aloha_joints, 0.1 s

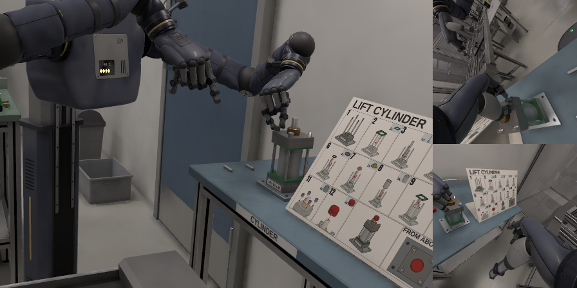R joints 91 48 -69 129 69 -89 86, 467 -108 254, 1 26 -97, 100 -5 0, 72, tips 15 -12 123, 15 106 124, 6 44 74, -10 40 66, -21 39 60. L joints 62 39 -42 94 95 -87 -69, 551 144 169, 32 -10 -94, 32 95 1, 7, tips 16 -32 124, 15 -63 125, 7 -45 62, -10 -42 56, -22 -41 51. Torso joints 682. Base. Camera 1055 -956 427, -51 82 -26, 84 54 9
[1.077, 0.676, -0.740, 1.633, 1.654, -1.518, -1.212, 0.08, 0.016, -0.032, 0.124, 0.015, -0.063, 0.125, 0.007, -0.045, 0.062, -0.010, -0.042, 0.056, -0.022, -0.041, 0.051, 1.594, 0.843, -1.199, 2.248, 1.207, -1.551, 1.498, 0.75, 0.015, -0.012, 0.123, 0.015, 0.106, 0.124, 0.006, 0.044, 0.074, -0.010, 0.040, 0.066, -0.021, 0.039, 0.060, 0.682, 0.000, 0.000, 0.000]

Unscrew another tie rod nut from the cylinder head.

[1.147, 0.579, -0.768, 1.410, 1.789, -1.746, -1.630, 0.07, 0.016, -0.032, 0.124, 0.015, -0.063, 0.125, 0.007, -0.045, 0.062, -0.010, -0.042, 0.056, -0.021, -0.041, 0.051, 1.594, 0.843, -1.199, 2.248, 1.208, -1.551, 1.498, 0.75, 0.015, -0.012, 0.123, 0.015, 0.106, 0.124, 0.006, 0.043, 0.075, -0.010, 0.041, 0.066, -0.021, 0.039, 0.061, 0.682, 0.000, 0.000, 0.000]
